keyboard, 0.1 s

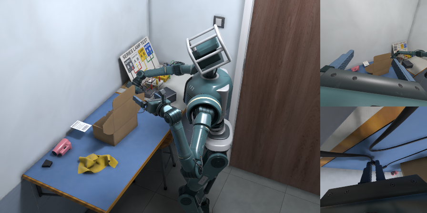R -254 1433 2119, -55 70 -46, 64 0 -76, 12. L -70 910 1360, -58 7 81, 79 25 55, 110. Base. Camera 1460, 0 58 82, 100 0 0

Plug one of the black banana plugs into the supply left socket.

R> d2 r11 w1 i2 q1 x12
